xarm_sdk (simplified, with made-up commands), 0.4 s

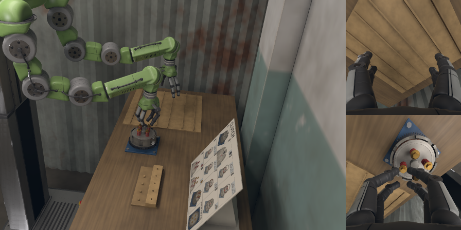R 532 17 102, -6 8 -99, -78 -63 0, 15, tips 18 -16 146, 18 16 146, -18 15 146, -18 -16 147. L 593 342 121, 0 0 -100, -71 71 0, 126, tips 18 76 146, 18 -76 146, -18 -71 147, -18 72 147. Base. Camera 716 -1354 975, -4 86 -51, 99 9 8
right.set_servo_cartesian([531.7, 17.2, 101.6, 179.9, 5.8, -51.2])
right.set_gripper_position(103)
right.move_thumb(18.5, -15.6, 146.1)
right.move_index(18.4, 15.8, 146.3)
right.move_middle(-18.4, 15.1, 146.3)
right.move_ring(-18.4, -15.6, 146.5)
left.set_servo_cartesian([593.1, 342.0, 121.5, -179.9, -0.2, -134.8])
left.set_gripper_position(850)
left.move_thumb(18.4, 76.2, 146.0)
left.move_index(18.4, -75.5, 146.2)
left.move_middle(-18.4, -71.4, 146.7)
left.move_ring(-18.4, 71.5, 146.6)
base.move(0.0, 0.0, 0.0)

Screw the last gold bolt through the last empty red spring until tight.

right.set_servo_cartesian([531.3, 16.5, 101.2, 179.7, 5.7, -48.7])
right.set_gripper_position(70)
right.move_thumb(18.5, -11.5, 146.1)
right.move_index(18.4, 11.8, 146.3)
right.move_middle(-18.4, 11.1, 146.3)
right.move_ring(-18.4, -10.6, 146.5)
left.set_servo_cartesian([593.0, 341.8, 121.5, -180.0, -0.1, -134.8])
left.move_thumb(18.4, 75.7, 146.0)
left.move_index(18.4, -76.3, 145.7)
left.move_middle(-18.4, -71.1, 146.8)
left.move_ring(-18.4, 71.9, 146.7)
base.move(0.1, 0.0, 0.0)
